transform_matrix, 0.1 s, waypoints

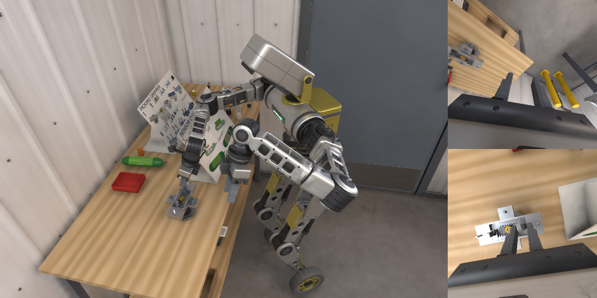R 530 19 980, 29 -19 -94, -54 -84 0, 20. L 426 331 1182, 31 9 -95, 10 99 13, 39. Base. Camera 591 953 1883, -19 -75 -63, -95 31 -7
right matrix: 0.787 -0.543 0.293 0.530 -0.508 -0.840 -0.191 0.019 0.349 0.001 -0.937 0.980; gripper: 0.020
left matrix: -0.945 0.102 0.311 0.426 0.137 0.986 0.091 0.331 -0.298 0.129 -0.946 1.182; gripper: 0.039
base: 0.000 0.000 0.000

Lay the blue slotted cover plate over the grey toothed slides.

right matrix: 0.787 -0.543 0.293 0.532 -0.509 -0.839 -0.191 0.017 0.350 0.002 -0.937 0.987; gripper: 0.060
